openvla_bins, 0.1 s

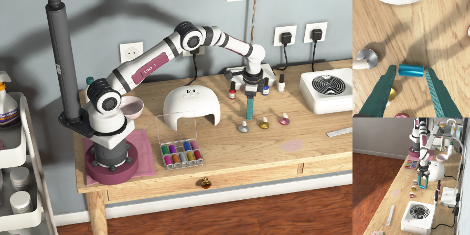R 258 -24 2060, 2 75 66, 20 -65 74, 49. Camera 2119, -1 -76 -65

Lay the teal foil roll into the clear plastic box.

128 128 128 128 128 128 110
